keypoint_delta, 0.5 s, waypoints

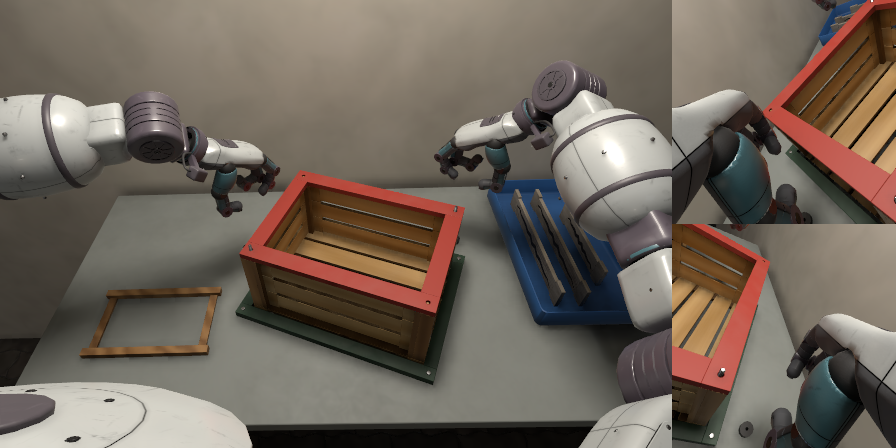R 251 570 680, -1 100 -1, -82 0 57, 26, tips 25 26 133, 25 90 135, 9 54 92. L -191 567 635, 1 100 2, -70 2 -72, 25, tips 24 -26 134, 25 -90 135, 9 -54 93. Base. Camera 764, -2 71 71, 100 3 0

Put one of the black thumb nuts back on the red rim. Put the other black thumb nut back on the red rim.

R509664518505500497499501505t500499500i500500500m500500500 L452662551499500503499501489t500500500i500499500m500500500 B500500500
